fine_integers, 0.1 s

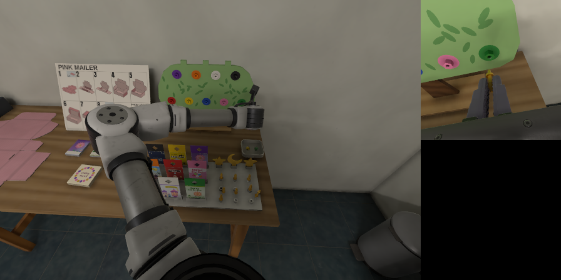R 883 -111 903, 86 -1 -50, -1 -100 0, 8. Base. Camera 252 2 1342, 72 2 -69, 3 -100 0
88341,-11077,90319,27180,-133,15604,795,0,0,0

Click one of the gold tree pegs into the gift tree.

89144,-11196,90321,27140,-252,15584,0,-1,0,0
